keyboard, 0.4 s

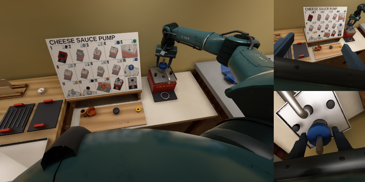R 161 482 578, 0 100 -1, -98 0 20, 57. L -378 112 37, 20 40 89, 97 6 -24, 110. Base. Head -25 52. Camera 644, 0 79 62, 100 0 0

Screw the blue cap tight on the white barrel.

R> e44 x12
